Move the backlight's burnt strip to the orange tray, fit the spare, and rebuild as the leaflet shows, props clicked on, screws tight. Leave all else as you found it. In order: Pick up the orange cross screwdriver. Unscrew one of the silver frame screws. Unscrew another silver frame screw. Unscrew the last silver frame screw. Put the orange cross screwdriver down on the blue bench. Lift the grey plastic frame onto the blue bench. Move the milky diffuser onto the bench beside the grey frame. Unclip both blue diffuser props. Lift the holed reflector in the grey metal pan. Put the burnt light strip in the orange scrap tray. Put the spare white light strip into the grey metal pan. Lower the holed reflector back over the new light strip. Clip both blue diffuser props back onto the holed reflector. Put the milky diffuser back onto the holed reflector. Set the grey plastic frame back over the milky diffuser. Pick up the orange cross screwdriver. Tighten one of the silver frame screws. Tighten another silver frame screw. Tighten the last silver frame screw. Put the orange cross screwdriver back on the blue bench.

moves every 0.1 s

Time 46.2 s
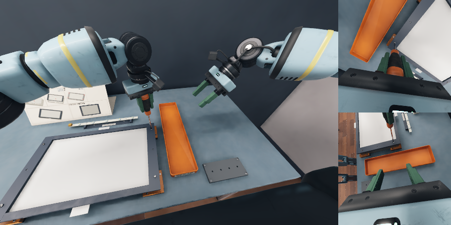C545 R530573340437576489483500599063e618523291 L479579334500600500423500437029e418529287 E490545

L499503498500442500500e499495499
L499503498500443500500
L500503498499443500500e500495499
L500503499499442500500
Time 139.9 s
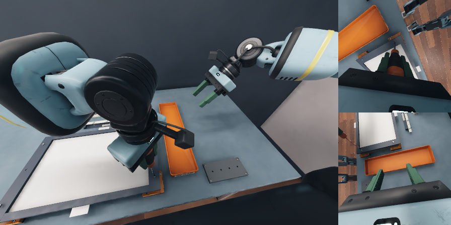C545 R530573340437577489483500599063e618523291 L488577282500600500437500422029e411525283 E490545

L502500501500560500500e503512504
L502500502500559500500
L502500501500559500500
L503501500500560500500e505513504
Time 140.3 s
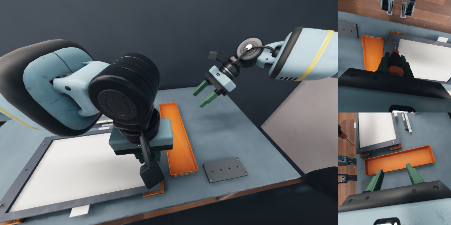C545 R530573340437577489483500599063e619523291 L489577282500600500400500501029e413531285 E490545

L502501500500560500500
L502500499500559500500e504508502
L502500498500559500500
L501500498500560500500
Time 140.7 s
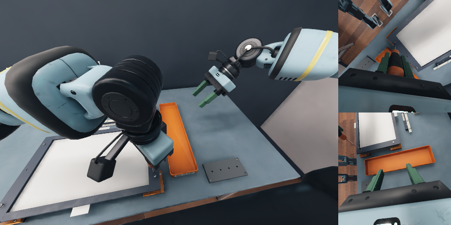C545 R530573340437577489483500599063e618524291 L490577282500600500438500579029e415536286 E490545

L501502498500556501500e503511503
L501504499500534500500e501503501
L500506500500512500500e498497499
Le498497499
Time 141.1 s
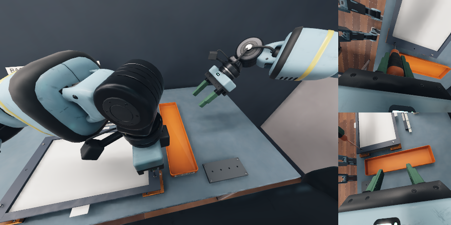C545 R530573340437576489483500599063e618524291 L491578281500600500476500597029e415538287 E490545

hold
hold
hold
L499503500500476500500
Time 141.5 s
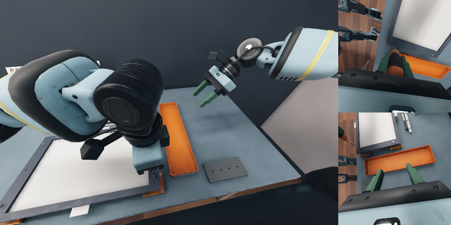C545 R530573340437577489483500599063e618524291 L491578281500600500472500596029e415537287 E490545

L499503501500452500500e498492498
L499502502500443500500
L498502502500442500500
L498502501500443500500e497491498
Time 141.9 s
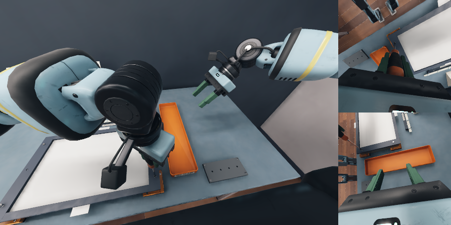C545 R530573340437577489483500599063e618524291 L490579282500600500410500543029e414534286 E490545

L498502501500443500500
L498502500500442500500
L498502500500442500500e496487496
L498502499500442500500
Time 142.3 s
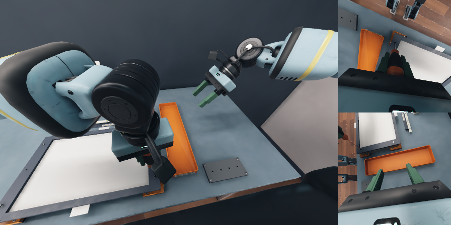C545 R530573340437576489483500599063e619524291 L489579282500600500408500460029e412529285 E490545

L498502499500442500500
L498502498500443500500
L498502498500443500500e498487496
L499502498500443500500
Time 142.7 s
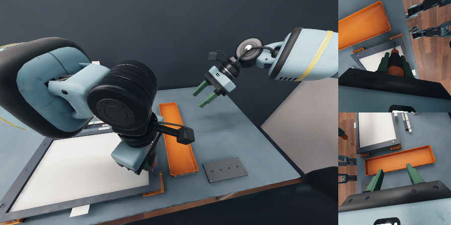C545 R530573340437577489483500599063e618524291 L488578281501600500470500405029e411524283 E490545

L499502498500443500500
L500502498500442500500e502486496
L500502498500442500500
L501502498500443500500e504483495
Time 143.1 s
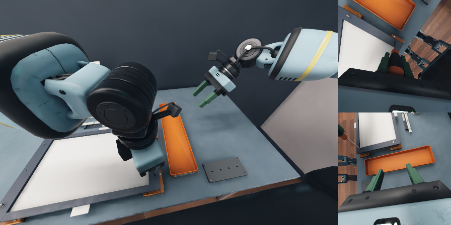C545 R530573340437576489483500599063e618524291 L489579281500600501544500410029e411519281 E490545

L501502498499443500500
L501502498499443500500
L502502498500443500500e505484495
L502502498500443500500
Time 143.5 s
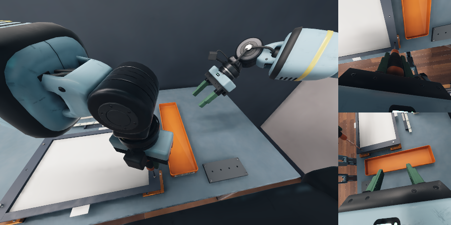C545 R530573340437577489483500599063e619524291 L489579280500600501599500485029e413512279 E490545

L502502499500443500500e506484494
L502502500499443500500e507482493
L502502500499443500500
L501502500500442500500
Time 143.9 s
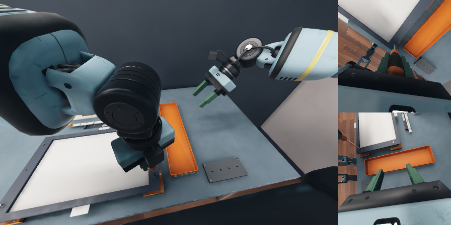C545 R530573340437576489483500599063e618524291 L490579280500600500576500565029e416504276 E490545

L501502500500446500500e507482491
L501502500499467500500
L500502500499488500500
hold
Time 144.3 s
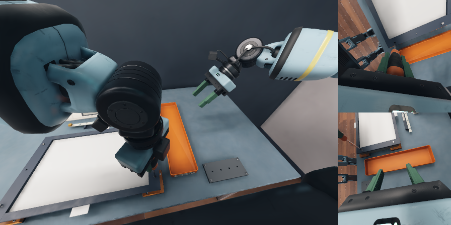C545 R530573340437577489483500599063e618524291 L490578281500600500544500590029e418499273 E490545

hold
L500498499
L499493499500504500500
L493488501499522500500
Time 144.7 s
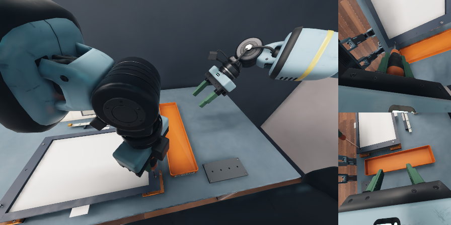C545 R530573340437577489483500599063e618524291 L490577280500600501546499589029e417498272 E490545

L484487505499541500500
L470492510500548500500
L458498513500548501500
L453500515500546501500
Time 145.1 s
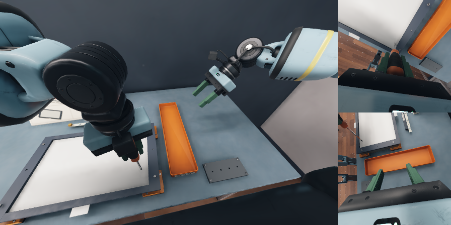C545 R530573340437577489483500599063e619524291 L476574285500600500594500535029e403507271 E490545

L452500515500545500500
L452500515500544501500
L453500515500543501500e466521479
L454500515500543501500e470516477
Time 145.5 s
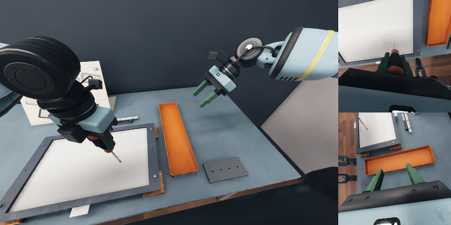C545 R530573340437577489483500599063e619523291 L455574291500600500595499470029e385518263 E490545

L455500514500542501500
L455499514500541500500
L456500514500541500500
L456500515500542501500e482512479
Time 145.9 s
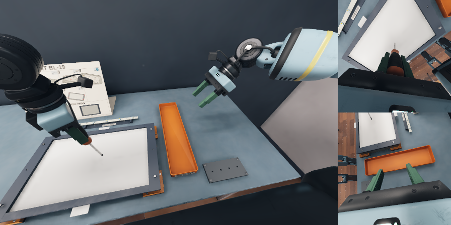C545 R530573340437577489483500599063e619524291 L438574297501600500566499425029e374526253 E490545

L456500514500542501500e485509480
L456499514500541500500e487510482
L456500514501541500500e488510483
L456500514501541501500e491507485
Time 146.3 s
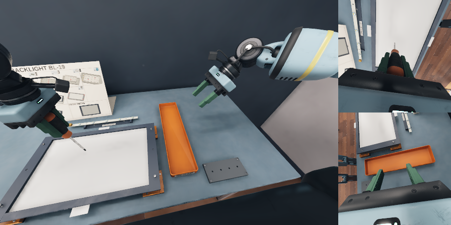C545 R530573340437577489483500599063e619524291 L416574304501600500502500400029e368531245 E490545

L456500514501541501500
L456500514500541500500
L456500515500541500500
L456499514501542501500
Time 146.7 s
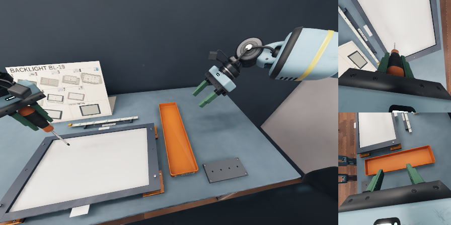C545 R530573340437577489483500599063e619524291 L396574310501600499444500417029e366534241 E490545

L458500514501542501500e498502496
L460500513501542500500e500499500
L463499512501539500500e501500503
L470500510500529501500e501500502
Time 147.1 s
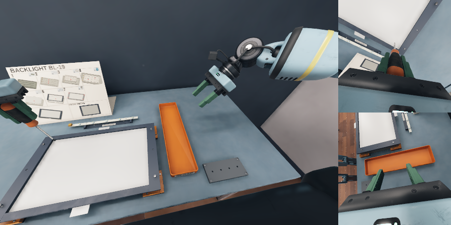C545 R530573340437577489483500599063e619523291 L379574315501600500408501462029e366534241 E490545

L480500507500519501500
L491499504
hold
L500500500
hold
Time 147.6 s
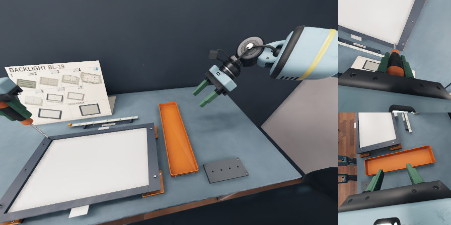C545 R530572339437576489483500599063e619523290 L375573316500600500404500473029e366534241 E490545

L500500500500501500500
hold
hold
L491502498
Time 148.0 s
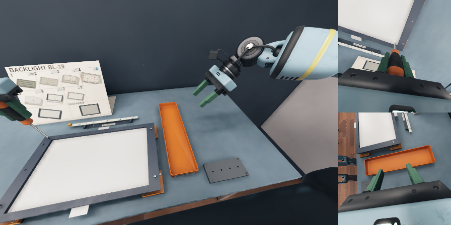C545 R530572339437577489483500599063e619523290 L375574316500600500404500474029e366534241 E490545

L481504496
L476505495
L477505495501500500500
L486507496
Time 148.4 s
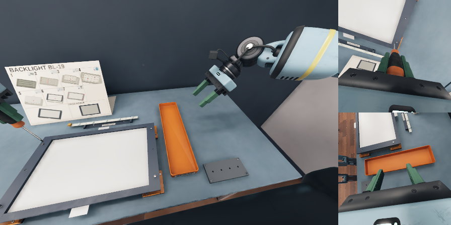C545 R530572339437577489483500599063e619523290 L366576314500600500404500474029e365535239 E490545

L495508497
L500508499
L501507499
hold
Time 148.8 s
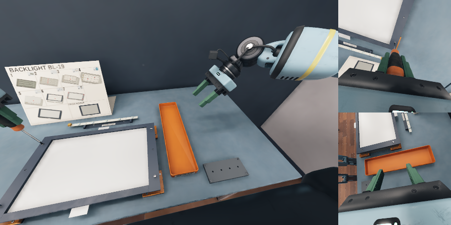C545 R530572339437577489483500599063e619523290 L365579313500600500404500473029e364537237 E490545

hold
hold
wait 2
L499501501500475499500e500497499
L498502501500450499500
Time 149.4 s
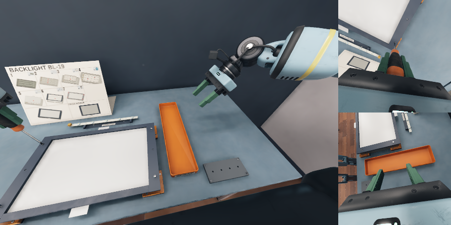C545 R530572339437577489483500599063e619523291 L365579313500600500414500450029e364536237 E490545

L499502500500442499500
L500502499500443500500
L500502498500443499500e499499497
L500502497500444499500
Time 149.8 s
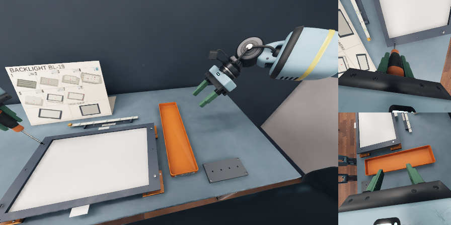C545 R530573340437576489483500599063e619524291 L364580313500600500482500402029e364537237 E490545

L500502497500444499500
L500502497500443499500
L500502497500443499500e499498498
L500502498499444499500
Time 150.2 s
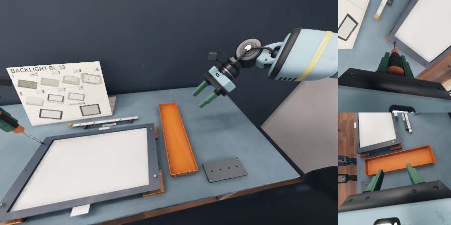C545 R530574340437576489483500599063e618524291 L364581312500600501562501421029e363538236 E490545

L500502499499444499500
L500502500499443499500
L501502500499443500500e500499501
L502502501499443500500
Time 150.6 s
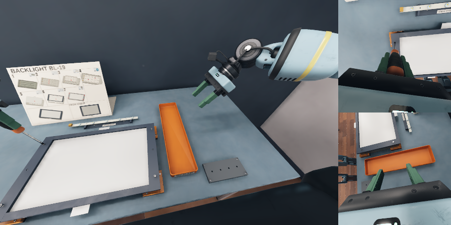C545 R530574340437576489483500599063e618524291 L365580312500600500599500485029e363537236 E490545

L502502501500444500500
L502502500500444500500e499498498
L502502500500443500500
L501502501500443500500
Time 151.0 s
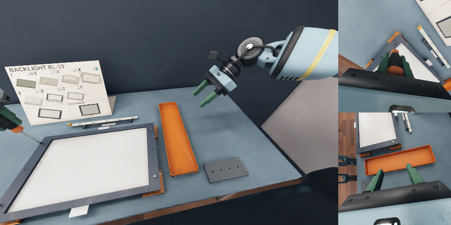C545 R530572339437576489483500599063e618523291 L366579311500600501569500572029e363535235 E490545

L501502501499443499500
L500502502499443499500e501498501
L500502502499444499500
L500502502500443499500
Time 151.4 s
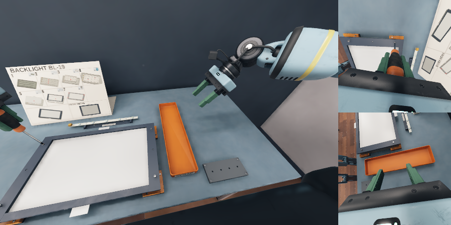C545 R530573340437576489483500599063e618523291 L366580313500600500491500600029e364535236 E490545

L500501502500447500500
L500496501500468500500
L500493500500494500500
L500492499500525500500e500495498
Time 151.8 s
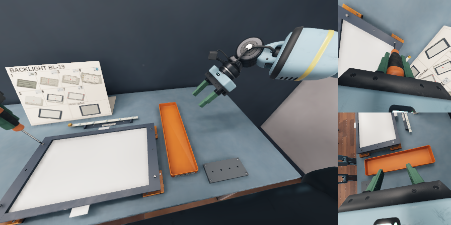C545 R530573340437577489483500599063e619523291 L366578313500600500461500592029e364535236 E490545

L500496498500549500500e500495498
L500499498500557500500
L500500498500557501500
L499501498500556501500
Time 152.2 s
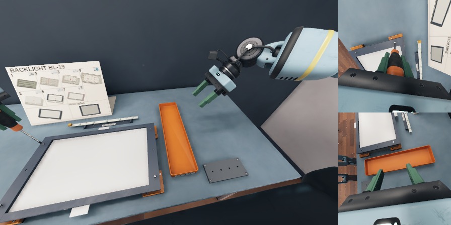C545 R530573340437577489483500599063e619523291 L366577312500600500542500591029e364535236 E490545

L499500498500556500500
L498500498500557500500e499499497
L498500499500557501500
L498500500500557501500
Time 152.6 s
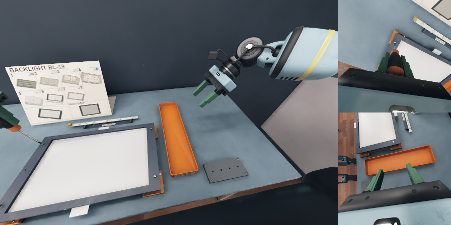C545 R530572340437577489483500599063e619523291 L365577311500600500596500528029e363535235 E490545

L498500500500556501500
L498500500500556500500e500499499
L498500501500557500500
L499500502501557501500
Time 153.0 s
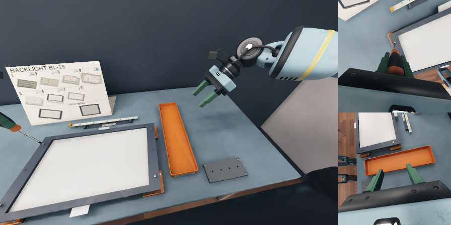C545 R530573340437577489483500599063e619523291 L364578312500600500584500446029e364536236 E490545

L499501501501557501500e500500501
L499500501500557500500
L499500502500556500500
L500502502500556501500
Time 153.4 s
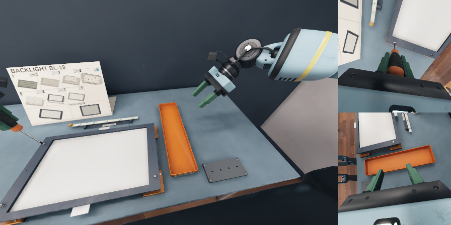C545 R530574340437577489483500599063e618524291 L364579313500600500516500401029e364537237 E490545

L500500502501557501500e500498500
L501500502501558501500
L501499502500558500500
L501500502500559500500
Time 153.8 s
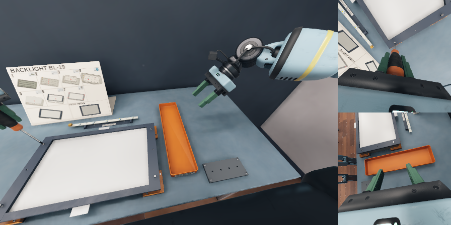C545 R530573340437577489483500599063e618524291 L364578313500600500434500425029e364537237 E490545

L501501502500559501500e501499502
L502502501501550501500
L502504500501527500500
L500507499500508500500
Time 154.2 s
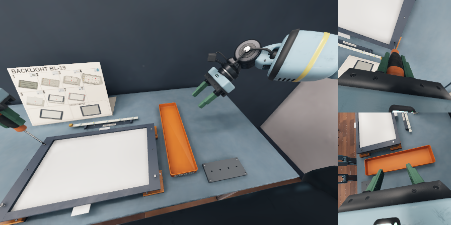C545 R530574340437577489483500599063e618524291 L365581314500600501404500473029e364538238 E490545

hold
hold
L499502500500475499500
L498502499500450499500
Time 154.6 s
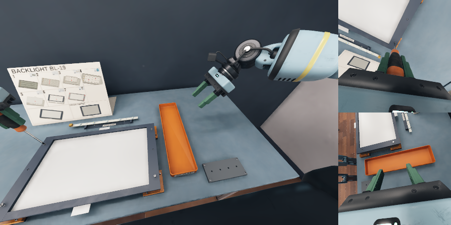C545 R530574340437577489483500599063e618524291 L364581314500600501413500450029e364538238 E490545

L498502499499441499500e499498497
L498502498499440499500
L499502498500440499500
L499502498500441499500
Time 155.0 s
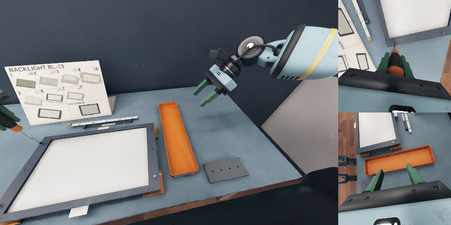C545 R530572339436576489483500599063e619523290 L364579312500600501484501401029e364536236 E490545

L500502498499443499500e500498499
L500502498499443499500
L501502498499443499500
L501502498499443500500
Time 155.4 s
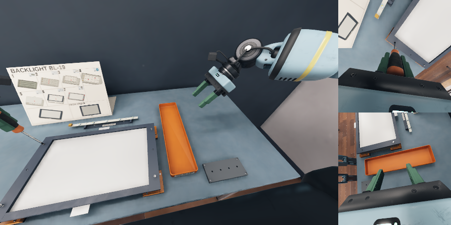C545 R530574340437577489483500599063e618524291 L364580312500600500564500423029e363537236 E490545

L501502498499443500500e499498497
L501502499500443499500
L502502499500443499500
L502502500499443499500
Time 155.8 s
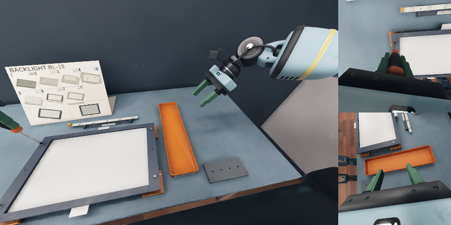C545 R530572340437576489483500599063e619523291 L365579311500600501600500497029e363536235 E490545

L502502500499443499500e500498499
L502502501499443499500
L501502501499443499500
L501502501500443499500
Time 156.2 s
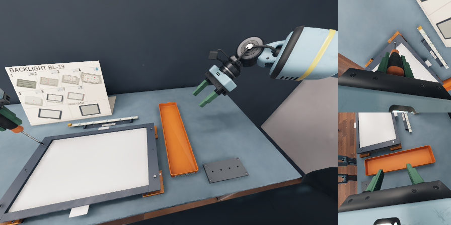C545 R530572340437576489483500599063e619523291 L366579312500600500568500574029e363536235 E490545

L501502501500443499500e500498500
L501502502499443499500
L500502502499443499500
L500502502499442499500
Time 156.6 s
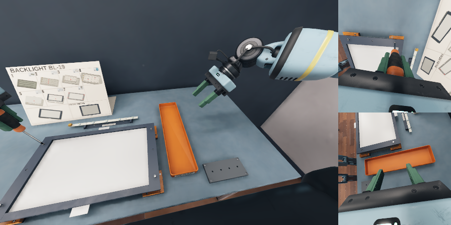C545 R530573340437577489483500599063e618524291 L366580313500600501488499599029e363536236 E490545

L500501502499449499500e501497502
L500497501499470500500
L500493499500498500500
L500493498500529500500
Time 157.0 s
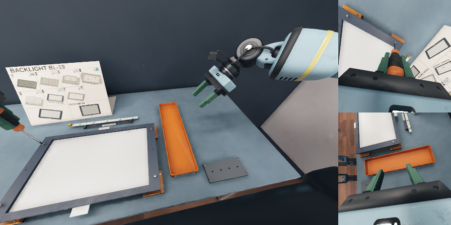C545 R530573340437577489483500599063e619524291 L366578313500600500462500592029e364535237 E490545

L500496498500550500500
L500499498500557501500
L499500498501556501500e499499498
L499500498500556500500
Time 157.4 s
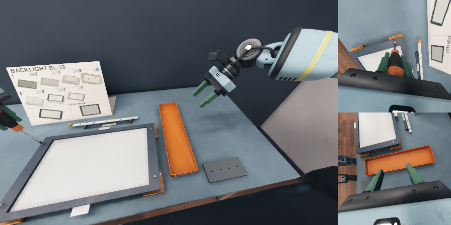C545 R530573340437577489483500599063e618524291 L366578312500600501544500590029e364536236 E490545

L499500498500557500500
L499502499500557501500
L498500499500557501500e499499498
L498500499500556500500
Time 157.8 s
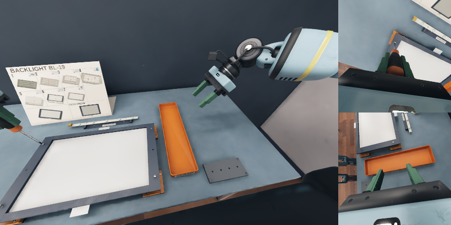C545 R530573340437577489483500599063e619523291 L365578311500600500597500526029e363535235 E490545

L498499500500556500500
L498499501501556501500e500499500
L498501501500557501500
L498500501500557501500
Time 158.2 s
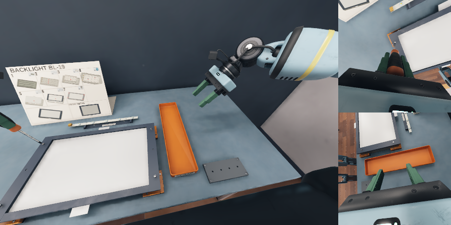C545 R530573340437577489483500599063e619523291 L364578312500600500583500445029e363536235 E490545

L499501501500557500500e500500500
L499500502500557500500
L499500502501556501500
L500500502501557501500
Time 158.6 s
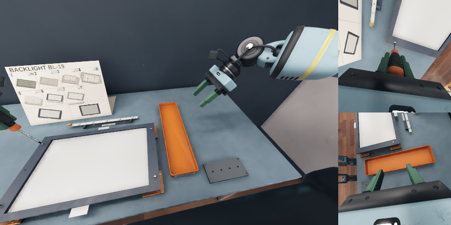C545 R530572339437577489483500599063e619523290 L364577312500600500513500401029e364536236 E490545

L500501502500557500500e501498502
L501500503500557500500
L502500502501558501500
L502501501500559501500
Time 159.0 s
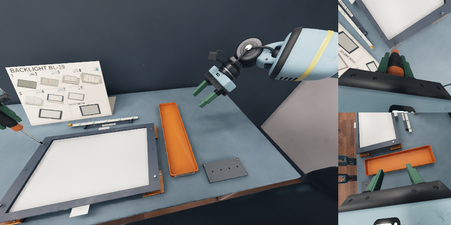C545 R530573340437577489483500599063e618524291 L364578313500600500433500426029e364537237 E490545

L501500501500559500500e501498502
L501502501500548500500
L501505501501525500500
L501507500
